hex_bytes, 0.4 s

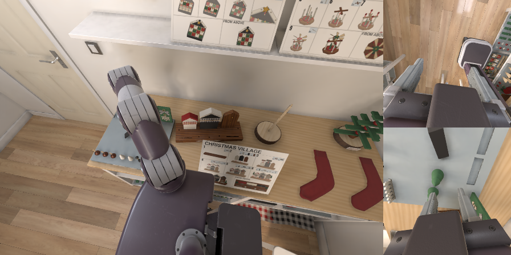R -287 808 523, 1 100 1, -16 -1 99, 43. L -432 622 -453, 0 100 0, 17 0 98, 94. Base. Head -80 59. Camera 962, 0 86 52, 100 0 0

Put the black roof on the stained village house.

C507F59AA7FA80E76E8AF800800800800800800000800800800800800
